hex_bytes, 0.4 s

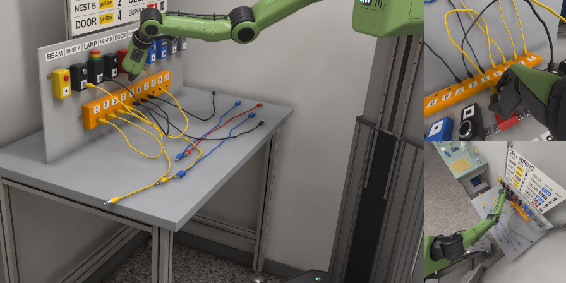R -239 463 1644, -31 43 85, -25 82 -51, 2, tips 19 35 106, 19 60 107, 7 45 63, -10 43 56. Base. Camera 676, 2 40 92, 100 -6 0

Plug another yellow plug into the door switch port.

8168147E37FD81F7FFFFF800800800800800800800800800800800800800800800
